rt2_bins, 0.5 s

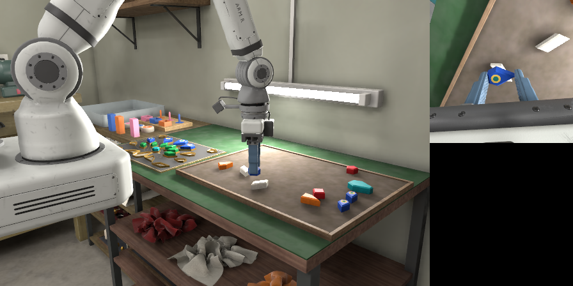R 472 -102 68, 1 0 -100, 72 69 0, 41. Base. Camera -53 -733 355, 53 81 -27, 83 -55 -3

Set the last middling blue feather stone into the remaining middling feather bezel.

0 130 195 127 130 129 203 182 128 128 128
